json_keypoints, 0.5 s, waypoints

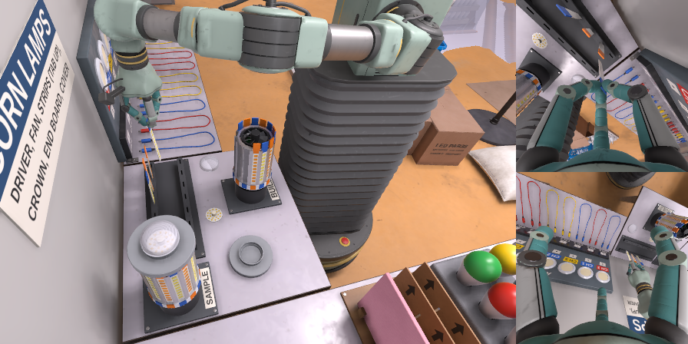R 522 -23 1239, 0 0 -100, 0 100 0, 142, tips 0 -82 147, 71 41 147, -71 41 147. L 629 231 969, 1 0 -100, 100 -2 1, 0, tips 0 8 146, 6 -5 144, -5 -5 144. Base. Camera 450 822 1449, -11 -66 -75, -99 9 7
{"right": {"points": [522.4, -22.9, 1358.8, 522.0, -104.0, 1238.9, 522.0, 58.1, 1238.8], "thumb": [0.0, -81.8, 146.7], "index": [70.7, 40.8, 146.7], "middle": [-70.7, 40.8, 146.7]}, "left": {"points": [628.6, 230.7, 1089.3, 639.3, 230.8, 969.4, 619.3, 231.1, 969.3], "thumb": [0.0, 8.0, 146.1], "index": [6.2, -5.1, 144.4], "middle": [-5.2, -5.0, 144.5]}, "base": [0.0, 0.0, 0.000]}

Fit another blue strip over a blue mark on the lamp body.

{"right": {"points": [521.8, -21.9, 1358.7, 521.6, -102.9, 1238.7, 521.7, 59.2, 1238.7]}, "left": {"points": [533.9, 277.0, 1166.8, 541.8, 267.5, 1047.0, 529.0, 282.9, 1046.6], "thumb": [0.0, -6.8, 137.2], "index": [-7.7, 4.7, 134.6], "middle": [6.6, 6.0, 135.9]}, "base": [0.0, -0.1, 0.000]}
